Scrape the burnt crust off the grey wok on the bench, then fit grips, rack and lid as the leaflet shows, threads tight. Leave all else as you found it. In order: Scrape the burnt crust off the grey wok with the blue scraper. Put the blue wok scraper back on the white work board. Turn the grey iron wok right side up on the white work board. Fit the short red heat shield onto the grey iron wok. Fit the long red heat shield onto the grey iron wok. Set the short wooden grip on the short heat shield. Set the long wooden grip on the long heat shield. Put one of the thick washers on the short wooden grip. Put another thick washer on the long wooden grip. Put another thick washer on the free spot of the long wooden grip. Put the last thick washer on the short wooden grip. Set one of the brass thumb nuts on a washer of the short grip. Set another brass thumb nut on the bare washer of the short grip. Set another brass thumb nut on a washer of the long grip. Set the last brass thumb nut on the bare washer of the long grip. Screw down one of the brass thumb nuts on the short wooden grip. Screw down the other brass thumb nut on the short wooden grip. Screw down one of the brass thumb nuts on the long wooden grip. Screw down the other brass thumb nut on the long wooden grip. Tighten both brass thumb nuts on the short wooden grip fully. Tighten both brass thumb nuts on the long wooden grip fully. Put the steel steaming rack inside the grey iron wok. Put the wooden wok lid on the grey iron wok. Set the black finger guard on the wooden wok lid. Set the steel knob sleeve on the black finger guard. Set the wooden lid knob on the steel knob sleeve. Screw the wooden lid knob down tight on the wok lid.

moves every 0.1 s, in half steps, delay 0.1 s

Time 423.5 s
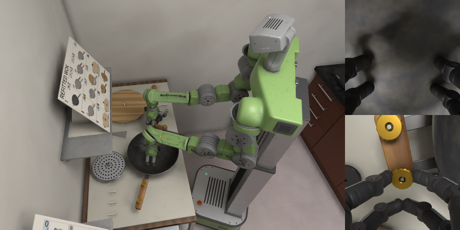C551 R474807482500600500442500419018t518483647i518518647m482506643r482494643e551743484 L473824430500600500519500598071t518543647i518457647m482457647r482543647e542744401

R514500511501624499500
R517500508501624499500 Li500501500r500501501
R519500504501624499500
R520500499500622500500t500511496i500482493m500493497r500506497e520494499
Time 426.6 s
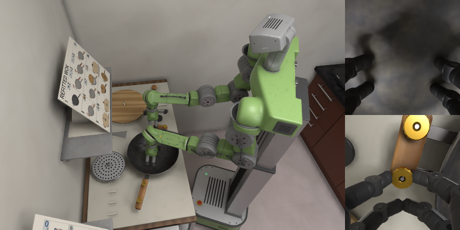C551 R473807479500600500506500400018t518483646i518517646m482506642r482494642e550745482 L473824430500600500519500598070t518543647i518457647m482457647r482543647e542744401

R502498510500560500500
R503498514500592500500 Lr500500501
R506498517500612500500e506492505
R510498515500622500500e507494507
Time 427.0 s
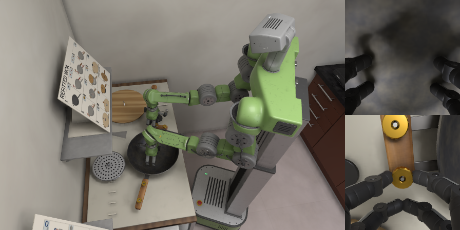C551 R474807481500600500460500408018t518483646i518517646m482506642r482494642e550744483 L473824430500600500519500598070t518543647i518457647m482457647r482543647e542744401

R515498514500624500500e511492505 Le504514498
R517498511500624500500e513488504 Le506518497
R519498506499624499500
R520498502499624499500
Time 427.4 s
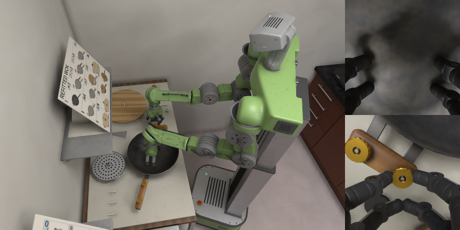C551 R477807484500600500402500482018t518483646i518517646m482506642r482494642e554741484 L473824430500600500519500598070t518543647i518457647m482457647r482543647e542745401

R518498498500620500500t500509497i500484494m500494498r500506498
R515498495501604499500t500503499i500495498m500498499r500502499
R513498495500582500500t500499500i500501500m500501500r500499500
R507498498500546500500i500501500m500501500r500499500
